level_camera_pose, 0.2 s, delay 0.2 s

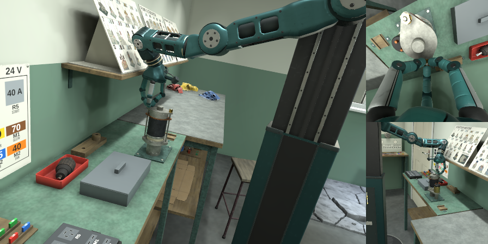R -90 247 931, -6 100 1, -87 -5 -49, 7, tips 0 -12 151, 10 6 151, -10 6 151. Base. Camera 462, 6 31 95, 98 -18 0
R478562483494600501413495451007t500500500i500500500m500500500 B500500500

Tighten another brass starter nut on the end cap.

R477560483493600501419495442011t500499500i501501500m499501500
